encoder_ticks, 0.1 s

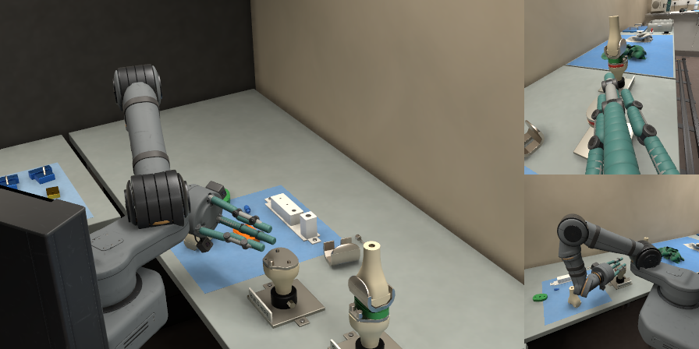R joints 11 -53 58 132 -72 93 122, 375 -153 164, -9 -99 -7, -79 3 61, 29. Torso joints 743. Base. Camera -870 -928 1081, 75 46 -47, 50 -86 -5
2173,1444,2713,3553,1234,3108,3433,29,743,0,0,2048

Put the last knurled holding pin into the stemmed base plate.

2169,1487,2643,3559,1201,3101,3307,29,743,0,0,2048
